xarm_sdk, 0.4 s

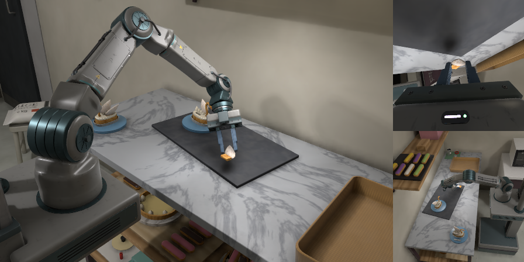R 526 -140 896, -46 -58 -67, 62 -75 23, 31. Base. Camera -248 -661 1454, 67 57 -47, 66 -75 2
arm.set_servo_cartesian([526.3, -140.3, 896.1, 161.2, 45.0, 26.1])
arm.set_gripper_position(239)
base.move(0.0, 0.0, 0.0)

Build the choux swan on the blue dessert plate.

arm.set_servo_cartesian([544.7, -89.5, 907.2, 147.9, 31.4, 17.9])
arm.set_gripper_position(229)
base.move(-0.1, 0.0, 0.0)
